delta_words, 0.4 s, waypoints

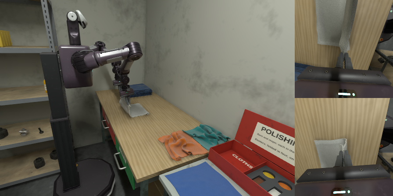R -146 489 1199, 13 99 6, -88 15 -44, 5. L -242 454 1408, 13 99 6, -89 15 -44, 4. Base. Camera 1441, 1 34 94, 100 -3 0

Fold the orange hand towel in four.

R right 25 down 15 away 15 tipaway 2 tipright 5 close 5 L right 30 down 20 away 20 tipaway 3 tipright 5 close 3 B500500500
